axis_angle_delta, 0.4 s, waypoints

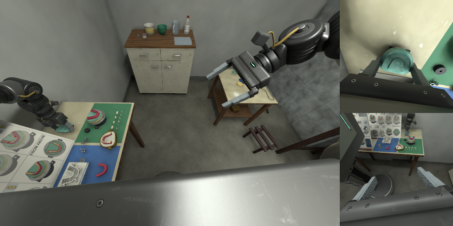R 382 -191 363, -5 78 -63, 98 17 12, 110. L 478 590 21, -17 2 -98, -11 -99 0, 75. Base. Camera 121 -7 630, 56 -5 -83, -9 -100 0

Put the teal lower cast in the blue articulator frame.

right position: 0.0 0.0 1.2
left position: 0.0 0.0 1.2; rotation: 0.31 -0.94 0.16 0.1; gripper: 6.9
base: 0.0 0.0 0.0
